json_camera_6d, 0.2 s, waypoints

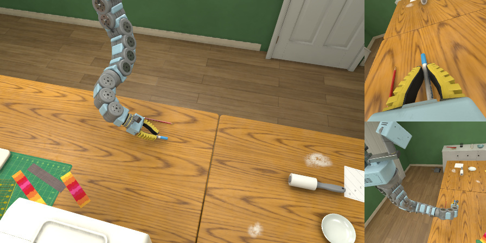R -122 65 1267, 81 47 35, -22 79 -57, 7. Base. Camera 1107, 0 -59 -81
{"arm": {"position": [-0.122, 0.065, 1.267], "rotation": [0.548, -0.386, -0.743, -0.217, 0.792, -0.571], "gripper": 0.007}, "base": [0.000, 0.000, 0.000]}

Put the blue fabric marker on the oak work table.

{"arm": {"position": [-0.121, 0.076, 1.286], "rotation": [0.550, -0.382, -0.742, -0.221, 0.790, -0.571], "gripper": 0.002}, "base": [0.000, 0.000, 0.000]}
